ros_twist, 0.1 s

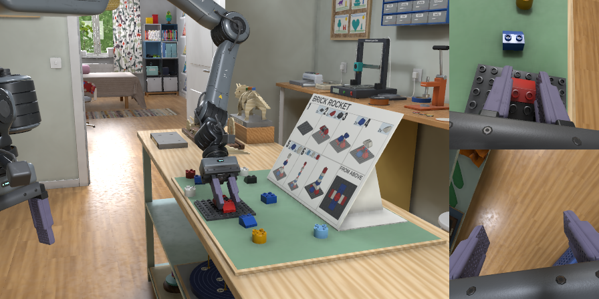R 532 -311 933, 7 10 -99, 22 -97 -8, 94. L 426 235 843, 69 -35 -64, -45 -89 0, 30. Base. Camera 1183 -525 1235, -69 68 -23, 70 71 0

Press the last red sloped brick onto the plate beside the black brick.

right_twist: {linear: {x: 0.000, y: 0.000, z: 0.000}, angular: {x: 0.00, y: 0.00, z: 0.00}}
right_gripper: {position: 0.094}
left_twist: {linear: {x: -0.006, y: 0.009, z: -0.038}, angular: {x: -0.01, y: 0.11, z: -0.09}}
left_gripper: {position: 0.000}
cmd_vel: {linear: {x: 0.000, y: 0.000}, angular: {z: 0.00}}
